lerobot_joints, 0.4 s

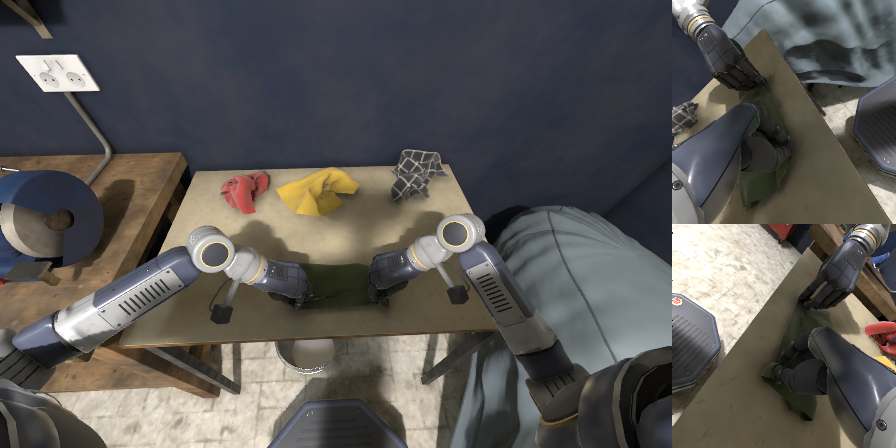R joints 62 34 -76 104 69 -92 -60, 375 -129 822, -1 0 -100, -1 100 0, 0, tips 20 52 121, 21 66 125, 5 46 125, -12 51 122, -28 53 109. L joints 57 58 -98 106 83 -63 -45, 365 80 823, 0 0 -100, 0 100 0, 0, tips 12 -48 123, 22 -54 127, 3 -63 125, -13 -51 121, -27 -53 109. Torso joints 546. Base. Head -3 50. Camera 110 -4 1402, 64 -3 -77, -5 -100 0
{"right_j1.pos": 62.0, "right_j2.pos": 34.4, "right_j3.pos": -75.6, "right_j4.pos": 103.6, "right_j5.pos": 68.8, "right_j6.pos": -92.4, "right_j7.pos": -59.9, "right_grip.pos": 0, "right_thumb_x.pos": 19.8, "right_thumb_y.pos": 52.4, "right_thumb_z.pos": 121.4, "right_index_x.pos": 20.8, "right_index_y.pos": 65.6, "right_index_z.pos": 125.0, "right_middle_x.pos": 4.7, "right_middle_y.pos": 46.4, "right_middle_z.pos": 124.9, "right_ring_x.pos": -12.5, "right_ring_y.pos": 50.9, "right_ring_z.pos": 122.1, "right_little_x.pos": -27.8, "right_little_y.pos": 53.0, "right_little_z.pos": 109.4, "left_j1.pos": 57.3, "left_j2.pos": 58.4, "left_j3.pos": -98.4, "left_j4.pos": 106.3, "left_j5.pos": 82.7, "left_j6.pos": -63.4, "left_j7.pos": -44.8, "left_grip.pos": 0, "left_thumb_x.pos": 11.7, "left_thumb_y.pos": -47.6, "left_thumb_z.pos": 122.8, "left_index_x.pos": 22.4, "left_index_y.pos": -53.6, "left_index_z.pos": 126.6, "left_middle_x.pos": 3.4, "left_middle_y.pos": -62.6, "left_middle_z.pos": 124.6, "left_ring_x.pos": -12.8, "left_ring_y.pos": -51.1, "left_ring_z.pos": 121.2, "left_little_x.pos": -27.3, "left_little_y.pos": -52.8, "left_little_z.pos": 109.3, "t1.pos": 545.6, "forward.pos": 0.0, "left.pos": 0.0, "turn_left.pos": 0.0, "pan.pos": -3.1, "tilt.pos": 49.9}

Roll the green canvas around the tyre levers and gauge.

{"right_j1.pos": 62.1, "right_j2.pos": 34.3, "right_j3.pos": -75.7, "right_j4.pos": 103.4, "right_j5.pos": 68.7, "right_j6.pos": -92.4, "right_j7.pos": -60.1, "right_grip.pos": 4, "right_thumb_x.pos": 15.3, "right_thumb_y.pos": 34.9, "right_thumb_z.pos": 123.4, "right_index_x.pos": 20.8, "right_index_y.pos": 65.5, "right_index_z.pos": 124.5, "right_middle_x.pos": 3.7, "right_middle_y.pos": 60.9, "right_middle_z.pos": 125.3, "right_ring_x.pos": -12.5, "right_ring_y.pos": 64.1, "right_ring_z.pos": 122.0, "right_little_x.pos": -29.2, "right_little_y.pos": 66.2, "right_little_z.pos": 109.9, "left_j1.pos": 57.4, "left_j2.pos": 58.3, "left_j3.pos": -98.5, "left_j4.pos": 106.1, "left_j5.pos": 82.6, "left_j6.pos": -63.5, "left_j7.pos": -45.1, "left_grip.pos": 3, "left_thumb_x.pos": 15.2, "left_thumb_y.pos": -35.1, "left_thumb_z.pos": 123.8, "left_index_x.pos": 21.4, "left_index_y.pos": -60.2, "left_index_z.pos": 126.1, "left_middle_x.pos": 4.0, "left_middle_y.pos": -67.1, "left_middle_z.pos": 125.1, "left_ring_x.pos": -12.8, "left_ring_y.pos": -64.9, "left_ring_z.pos": 122.3, "left_little_x.pos": -27.9, "left_little_y.pos": -63.1, "left_little_z.pos": 109.3, "t1.pos": 545.6, "forward.pos": 0.2, "left.pos": 0.0, "turn_left.pos": 0.0, "pan.pos": -3.1, "tilt.pos": 49.9}
